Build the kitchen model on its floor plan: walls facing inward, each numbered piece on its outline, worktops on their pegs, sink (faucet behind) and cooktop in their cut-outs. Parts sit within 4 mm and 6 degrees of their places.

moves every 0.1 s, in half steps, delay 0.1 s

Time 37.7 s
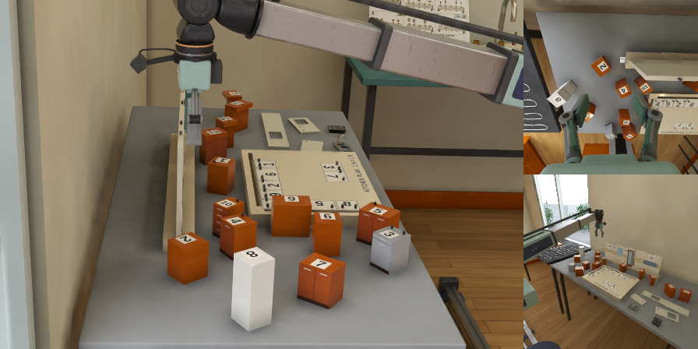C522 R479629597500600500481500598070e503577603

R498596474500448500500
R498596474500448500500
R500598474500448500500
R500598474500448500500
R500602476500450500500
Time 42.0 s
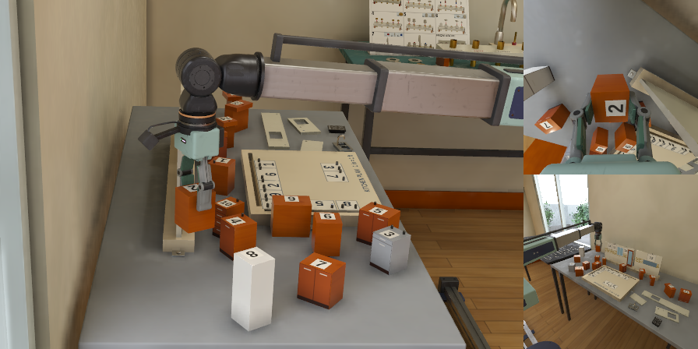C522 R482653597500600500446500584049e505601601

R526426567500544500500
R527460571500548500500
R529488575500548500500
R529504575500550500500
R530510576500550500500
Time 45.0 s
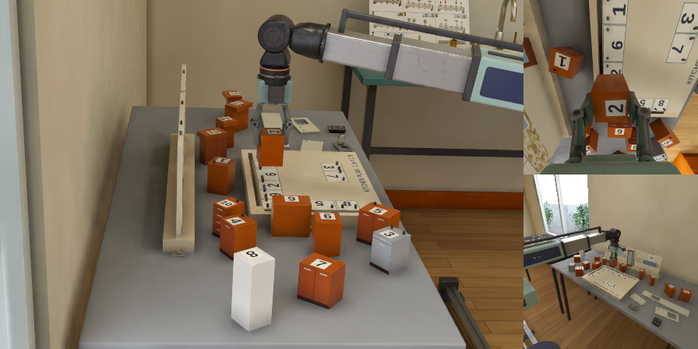C522 R516658684500600500599500511049e540603679

R504540512
hold
R500508502500502500500
hold
hold
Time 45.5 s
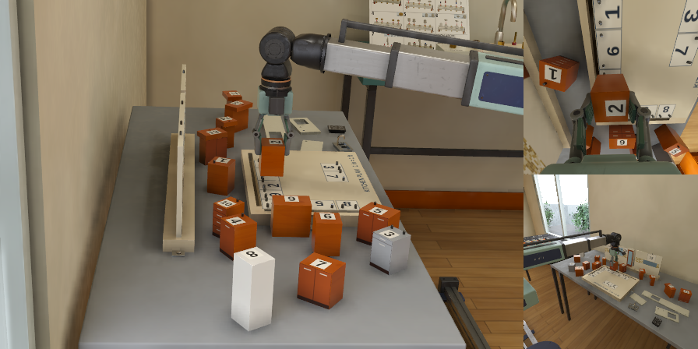C522 R516663686500600500600500508049e541608680

hold
R500520500
R500536500
R500542500
R500534500
R500524500
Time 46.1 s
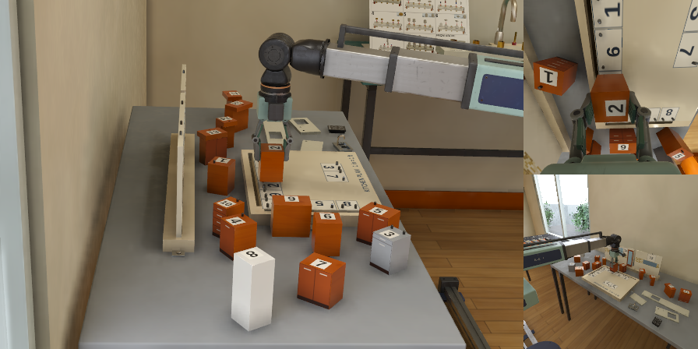C522 R516667686500600500600500508049e541611680

R498520500
hold
hold
hold
hold
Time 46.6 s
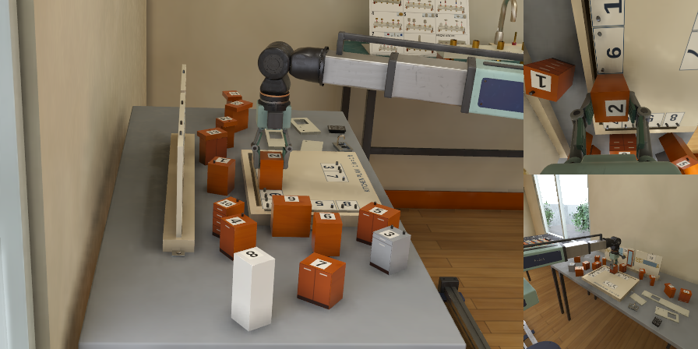C522 R516671686500600500600500508049e540615680

R500502498500500500510
hold
hold
hold
hold
hold
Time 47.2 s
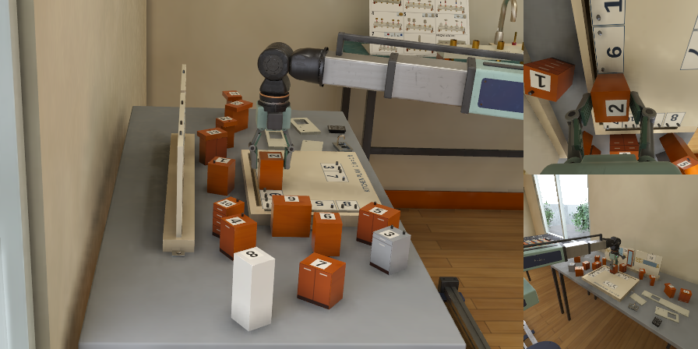C522 R516671685500600500600500508059e540615680

R500472502
R500444500
R501422496500494500500
R504420487500488500500
R506440475500476500500
R509464462500464500511
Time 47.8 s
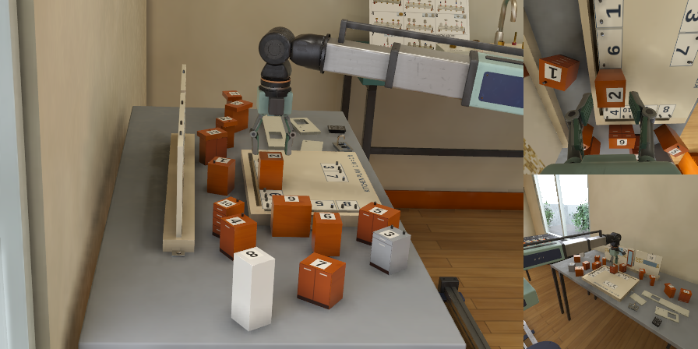C522 R516660684500600500599500511059e541604679

R509484454500456500500
R511494450500450500500
R511498450500450500500
R513500450500450500500
R513500450500450500500
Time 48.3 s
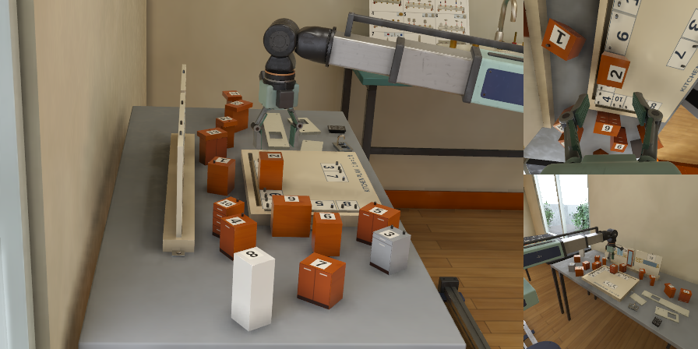C522 R518657677500600500593500537070e543603672

R512500448500448500500
R513500450500448500500
R510500448500448500500
R510500448500450500500
R510500448500450500500
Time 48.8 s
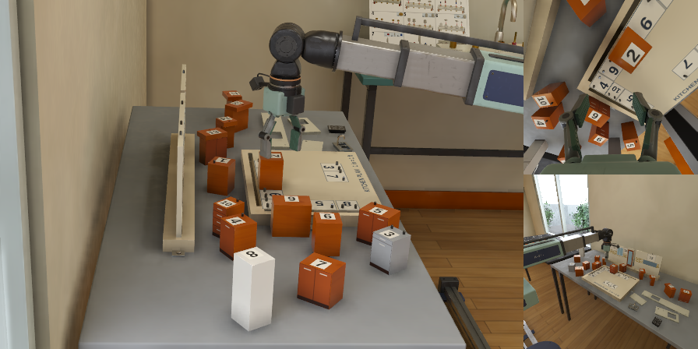C522 R521657665500600501572500570070e546603662

R512502448500450500500
R513502450500450500500
R513500450498450500500
R512500448498450500500
R513500450500448500500
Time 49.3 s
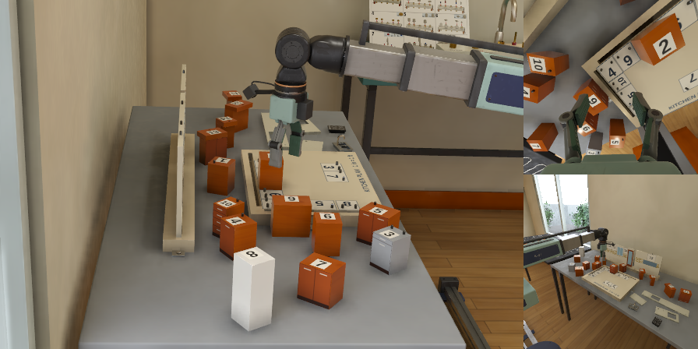C522 R523657656500600501547500588070e548603655

R512500448500448500500
R510500448500448500500
R511502450500450500500
R511508452500454500500
R510518458500460500500
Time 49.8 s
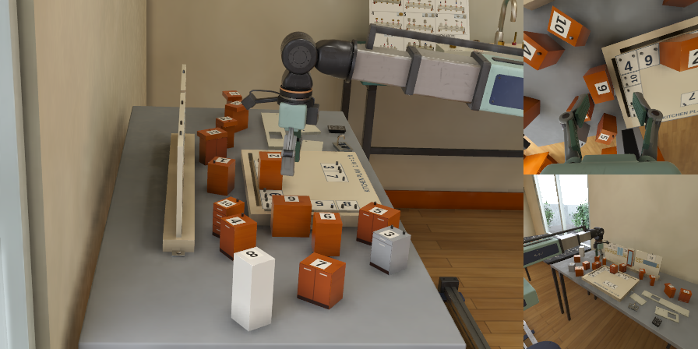C522 R525657645499600500511500599070e551603645

R507532469500470500500
R503540481500480500500
R503534491
hold
R500508498
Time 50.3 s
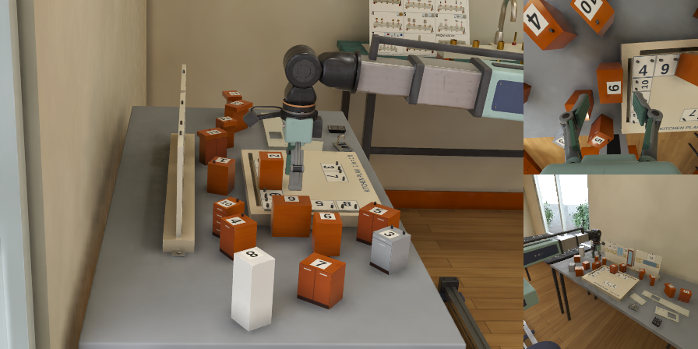C522 R527663640500600500494500600070e552608641

hold
hold
hold
R500522500
R500544500500502498500
R500562500
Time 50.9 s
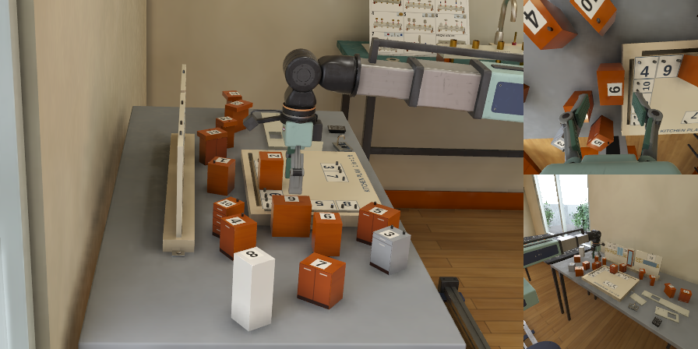C522 R527664640499600500493500600070e552609641

R500566500
R500558500
R500546500
R500528500
R500516500
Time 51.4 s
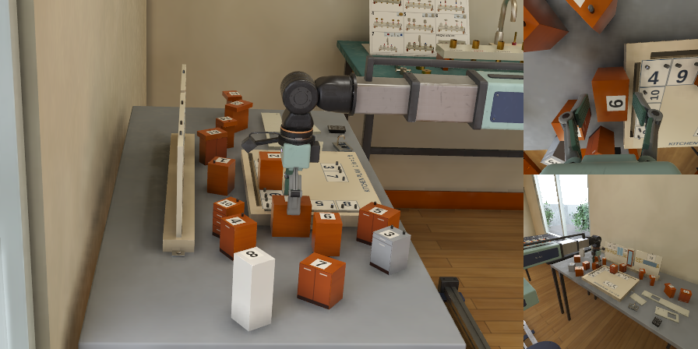C522 R527676640500600500494500600070e551619641

hold
R500502500500500500460
R500500500500500500460
R500500500500500500460
R500500500500500500460
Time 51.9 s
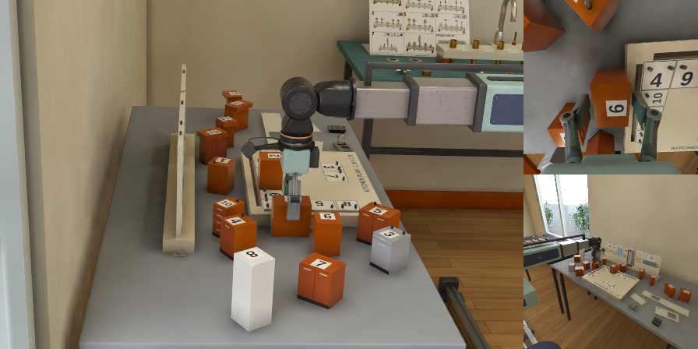C522 R527678640500600500494500600051e551620641

R500500500500500500490
R500500500500500500490
R500500500500500500490
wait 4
R500470500
R500442502
R498412510500506500500
R497400523500516500500
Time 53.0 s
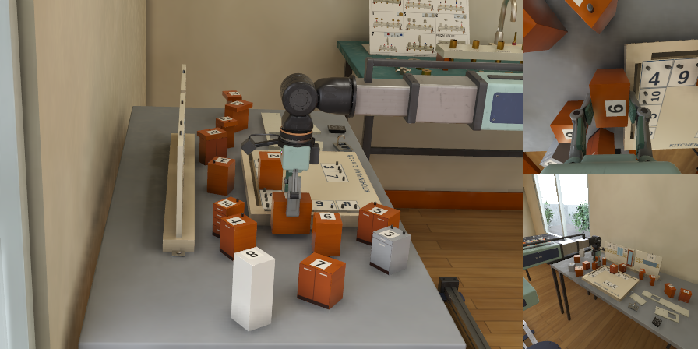C522 R526674640500600500494500600049e551617641

R492404542500528500500
R490416556500538500500
R488428567500546500500
R488434569500550500500
R488434570500550500500
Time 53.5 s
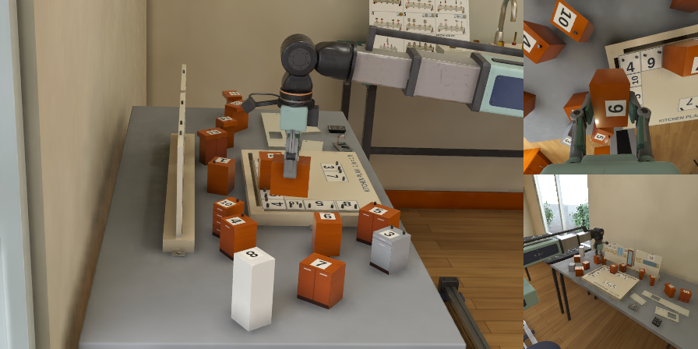C522 R525657648500600500513500599049e550603648

R489438572500550500500
R487446573500550500500
R487460573500550500500
R487474573500550500500
R489486572502550500500
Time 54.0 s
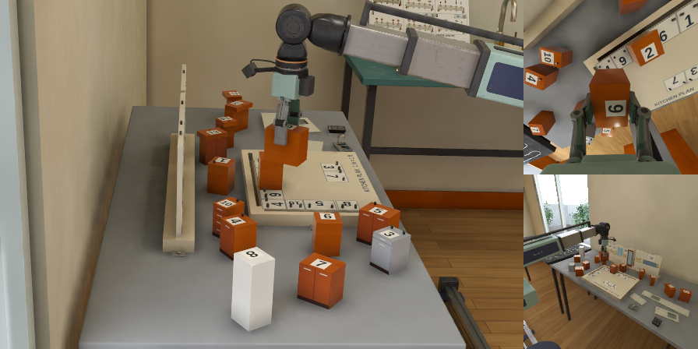C522 R522645662500600499545500589049e547593660

R489494572502550500500
R489498572502552500500
R486500571500550500500
R487500573500550500500
R486500571500550500500
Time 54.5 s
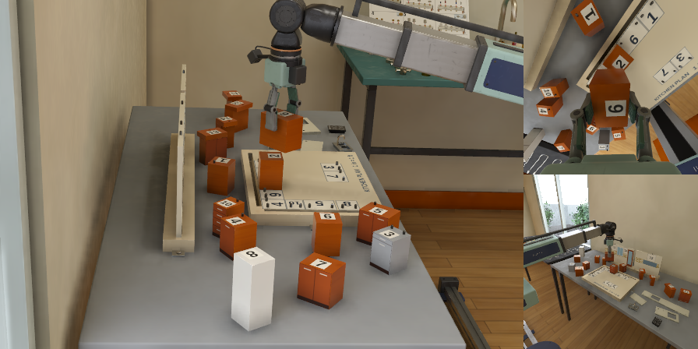C522 R520644678500600500575500566049e543591675

R489500572500550502500
R488500570500550502500
R489500572502550500500
R487504573502550500500
R487510573500550500500
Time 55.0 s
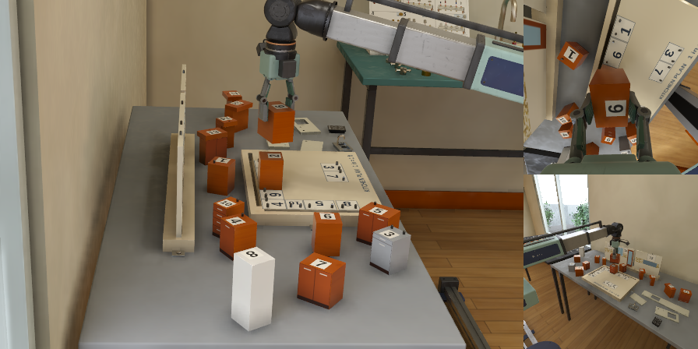C522 R517644692500600500593500537049e541591687

R489520564500546500500
R490534556500540500500
R494562539500528500500
R495588523
R498590512500508500500
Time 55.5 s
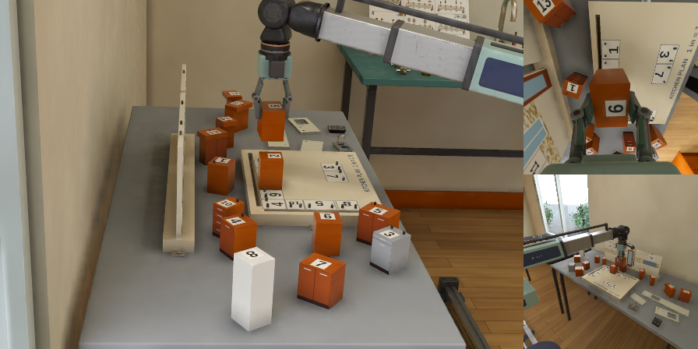C522 R515649702500600500599500511049e539596695

R499578504
R500548502
R502526500
hold
hold
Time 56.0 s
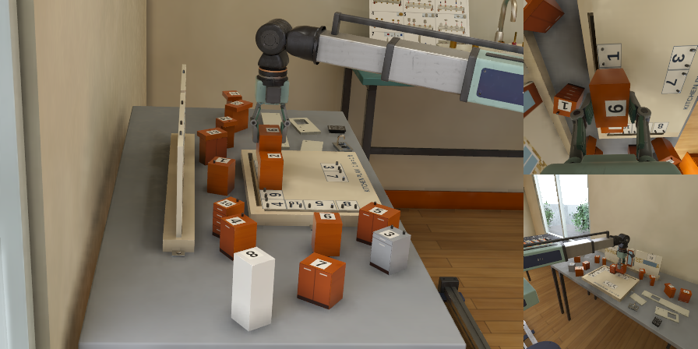C522 R515663704500600500600500508049e539607696

hold
hold
R499518492
R500536486
R500542486
R501534492
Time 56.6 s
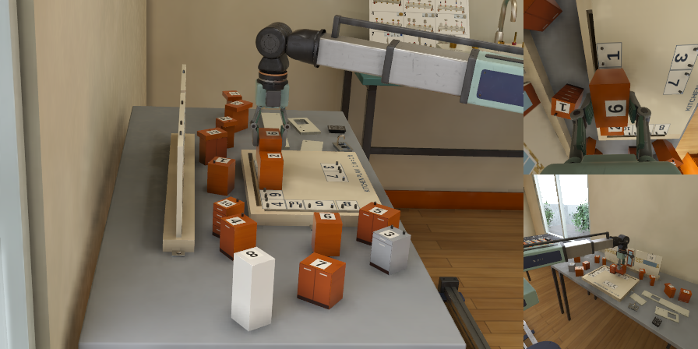C522 R515665703500600500600500508049e539610696

R500524498
R500520500
hold
R500508500
hold
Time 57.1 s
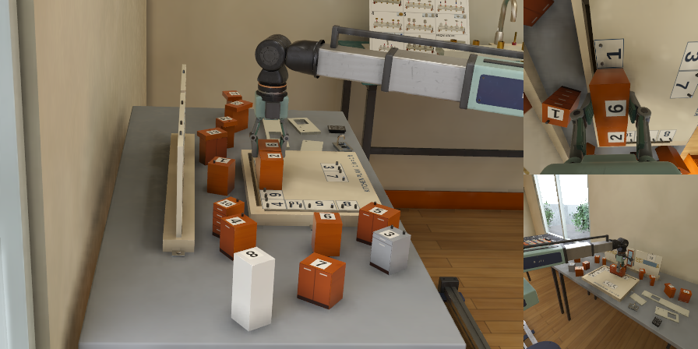C522 R515671702500600500600500508049e539615695

hold
hold
R500502500500500500510
hold
hold
hold
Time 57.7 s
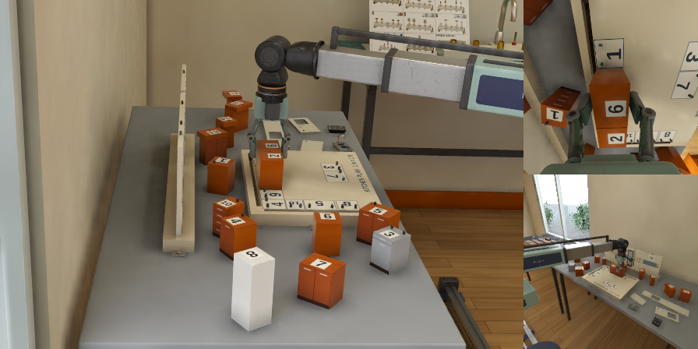C522 R515671702500600500600500508059e539615695

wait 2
R500470500
R500444498
R502422490500496500500
R507422479500488500500
R516440457500476500500
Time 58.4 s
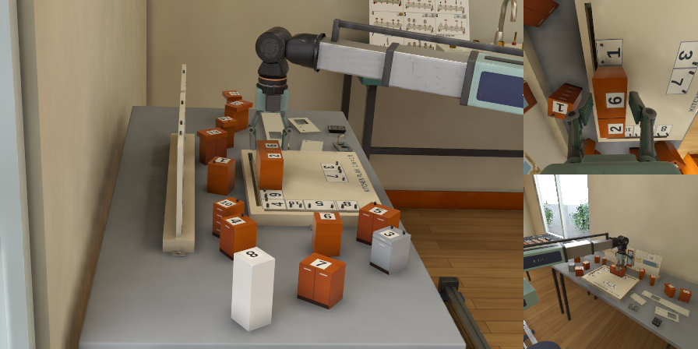C522 R515665702500600500600500508059e539609694

R523464436500466500510
R528484419500456500500
R531494410500452500500
R531498408500450500500
R533500408500450500500
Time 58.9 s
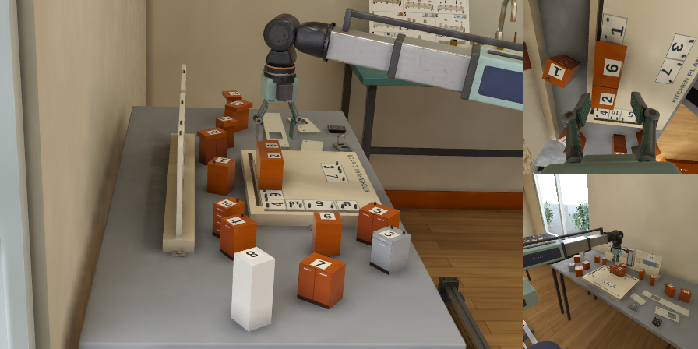C522 R520657688500600500594500533069e545603681

R533500408500450500500
R533500408500450500500
R533500406500448500500
R533500406500448500500
R533500406498448500500
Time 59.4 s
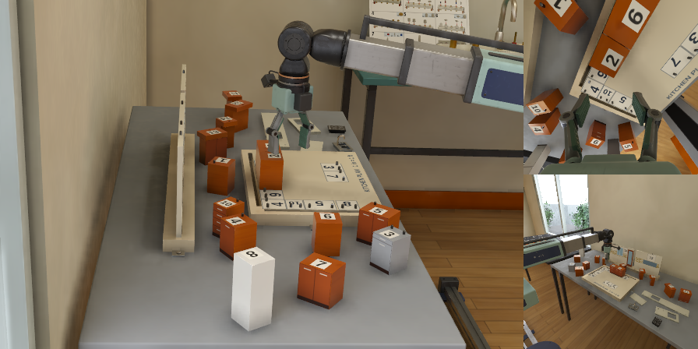C522 R526657672500600501579500561069e550603668

R533500408498450500500
R533500408498450500500
R533502408500450500500
R533502406500450500500
R531502406500450498500
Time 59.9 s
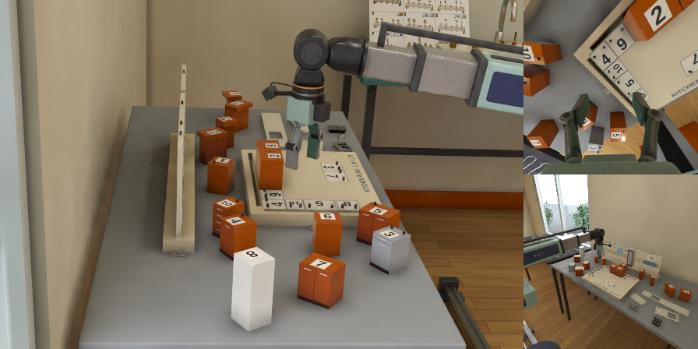C522 R532657653499600500554500584069e557603653

R531500408500448498500
R533500408500448500500
R533500408500448500500
R533502408498450500500
R530508415498454500500
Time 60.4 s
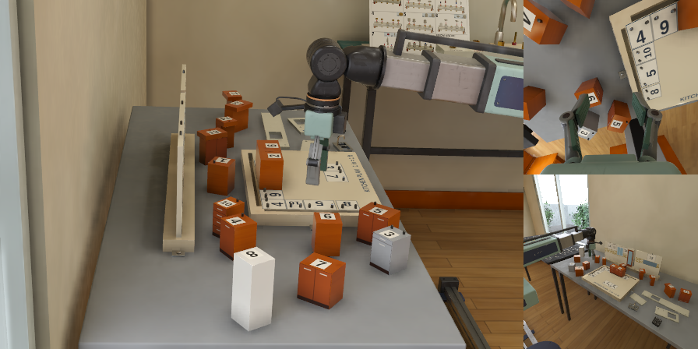C522 R538657635500600501522500598069e563603637

R525518425498460500500
R518532447500472500500
R511540466500482500500
R506534483
hold
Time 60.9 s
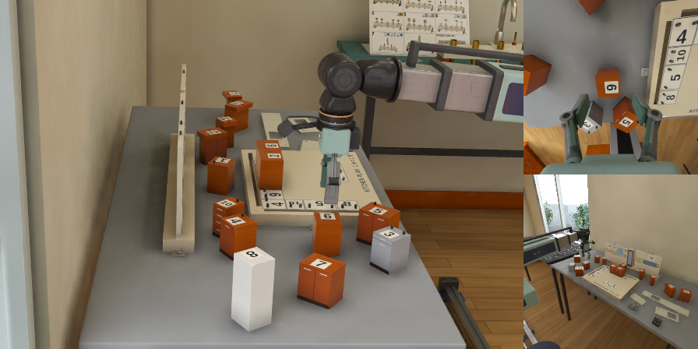C522 R543662622500600500496500600069e568608626

R502508498
hold
hold
R500522500
R500544500
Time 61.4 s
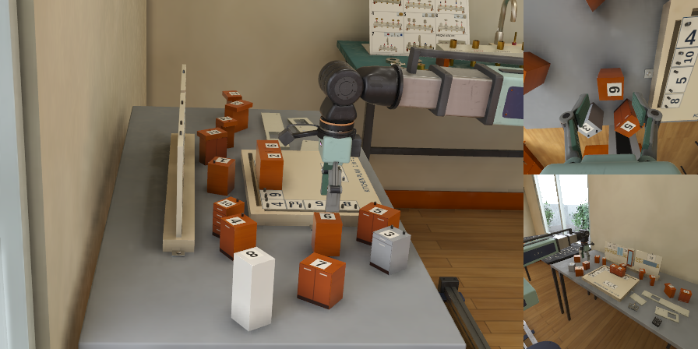C522 R543664621500600500495500600069e568609626

R500562500
R500566500
R500556500
R500546500
R500528500
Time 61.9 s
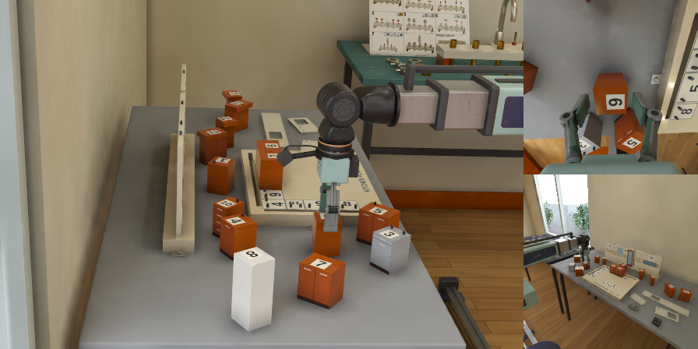C522 R543675621500600500495500600069e568617626

hold
hold
R500502500500500500460
R500500500500500500460
R500500500500500498460
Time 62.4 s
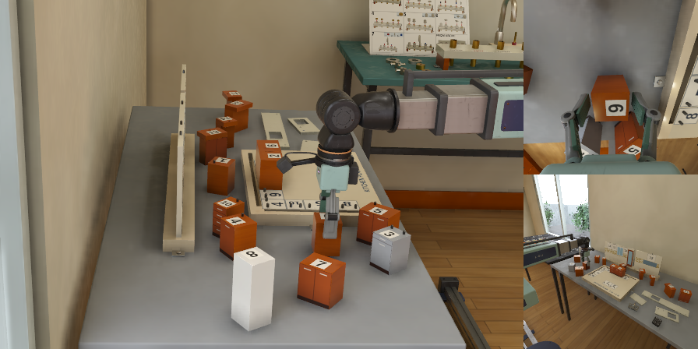C522 R543678621500600500495500600060e568620626

R500500500500500500460
R500500500500500500490
R500500500500500500490
R500500500500500500490
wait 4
R498472502500502500500
R497448507500506500500
R490434518500516500500
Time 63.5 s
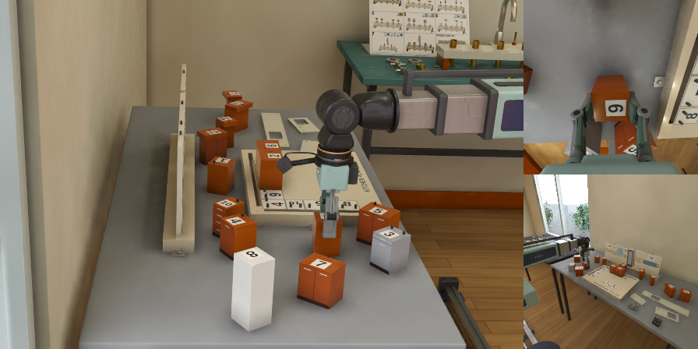C522 R543677621500600500495500600049e568620626

R483440533500530500500
R476454546500540500500
R472466555500548500500
R470472557500550500500
R470476557500552500500
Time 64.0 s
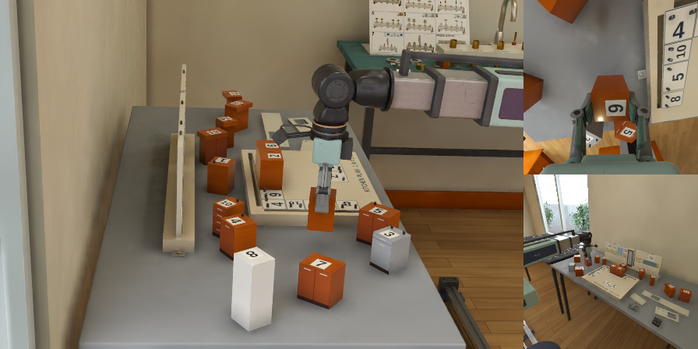C522 R540666627500600500514500599049e565611631

R468478557500552500500
R470482559500554500500
R468484559500554500500
R470486559500554500500
R470486559500552500500
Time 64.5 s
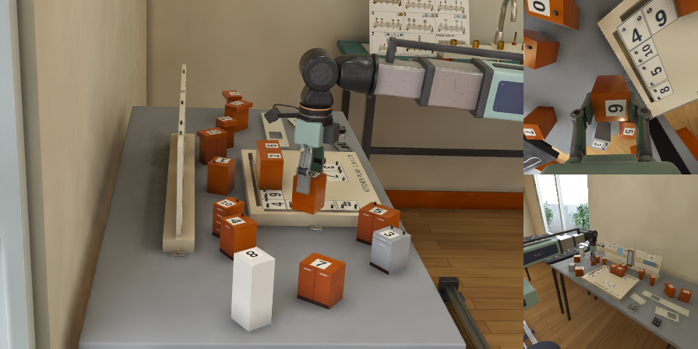C522 R534662639500600500549500587049e559607640

R470486559500552500500
R468486559502552500500
R468486559502552500500
R468486559500552500500
R470486559500552500500
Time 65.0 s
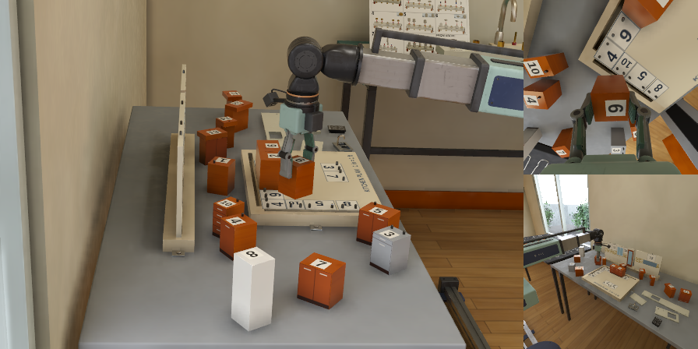C522 R528659650500600500576500565049e553605650

R470486559500554500500
R470488559500554500500
R468488559500554500500
R470490557500552500500
R471500553502546500500
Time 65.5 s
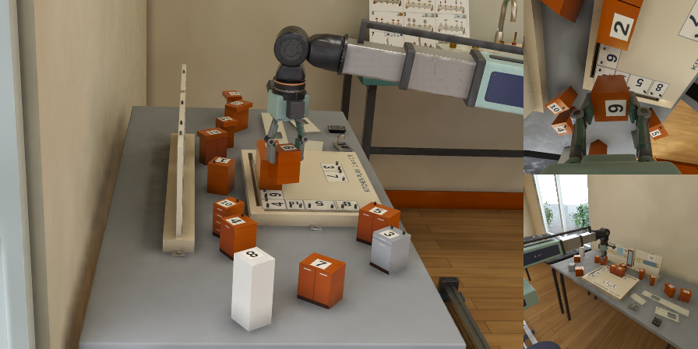C522 R522657662500600500594500533049e547603660

R476512544502538500500
R484532531500526500500
R490544518500516502500
R497538509
hold
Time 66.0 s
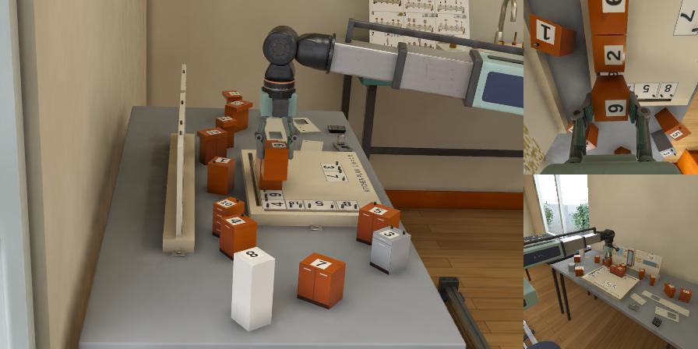C522 R517661670500600500600500509049e542607667

hold
hold
hold
R499520508
R498538514502500498500
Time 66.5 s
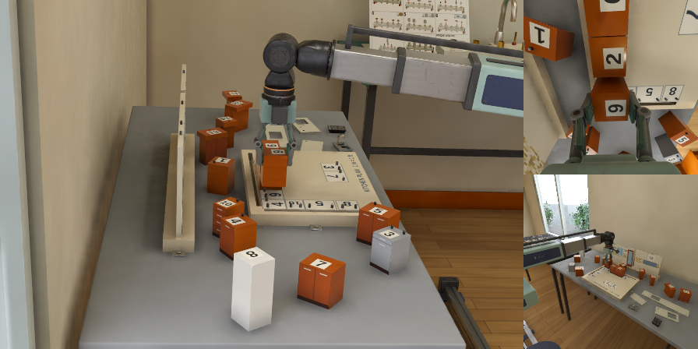C522 R517664670499600500600501508049e543608667

R498542514
R497536509
R499524504
R498520502
R500514500
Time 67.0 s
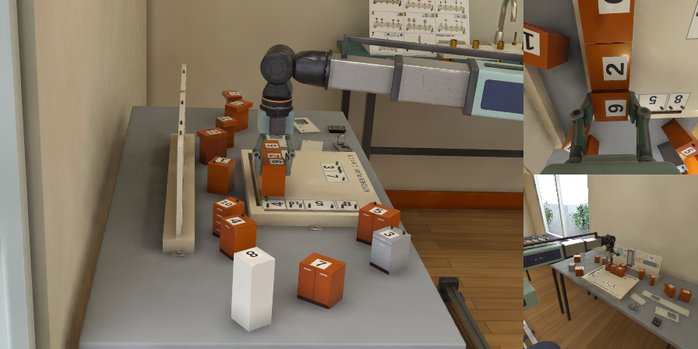C522 R517670672500600501600499508049e542614668

hold
hold
hold
R500502500500500500510
hold
hold
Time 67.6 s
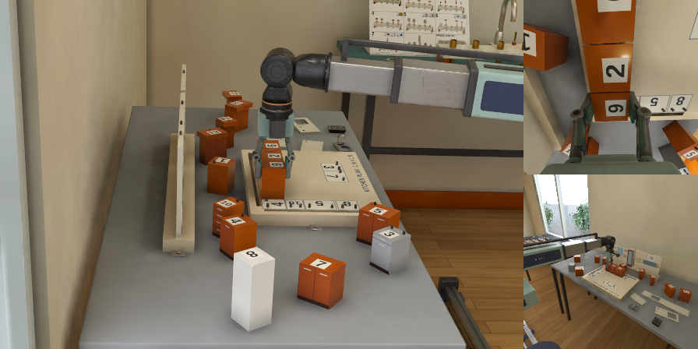C522 R517671672500600501600500508057e542615668

hold
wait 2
R500470500
R500442498
R496422486500498500500
R491422469500492500500
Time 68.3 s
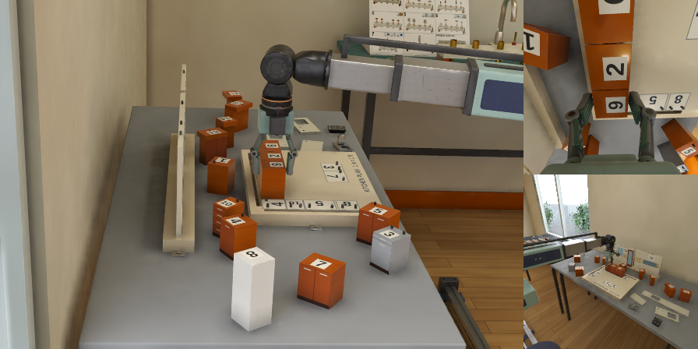C522 R517668672500600501600500508059e542612668

R480442434500484500500
R471466401500474500511
R465486374498468500500
R461496358498464500500
R460498352498464500500
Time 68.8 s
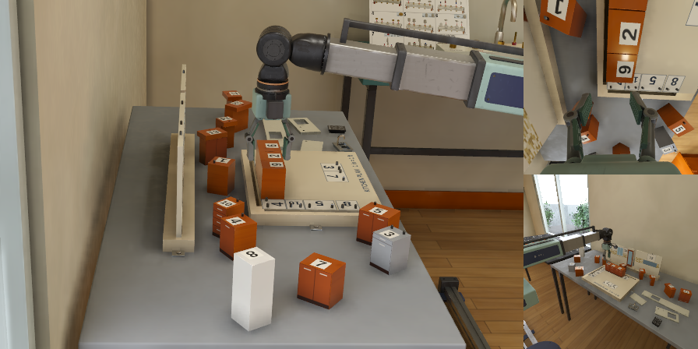C522 R513657656500600501598500522070e537603652

R458500351498462500500
R458500351498462500500
R458502355498462500500
R462508364500466500500
R468516381500470500500
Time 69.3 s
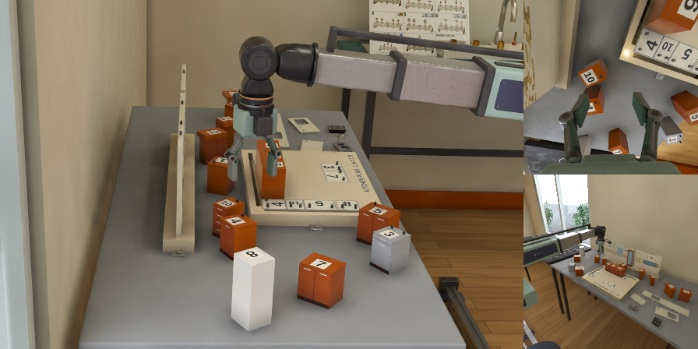C522 R505657630500600500590500544070e530603632

R477532414500478500500
R486542447
R492534475498494500500
R496520488
R499508496
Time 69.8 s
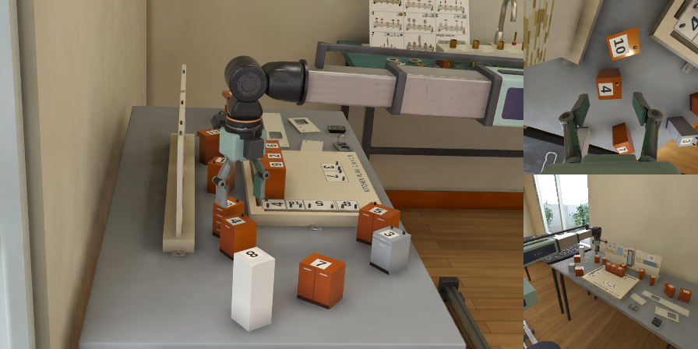C522 R501663614500600501583500556070e525607618

hold
hold
hold
R500522500500498500500
R500544500
R500562500
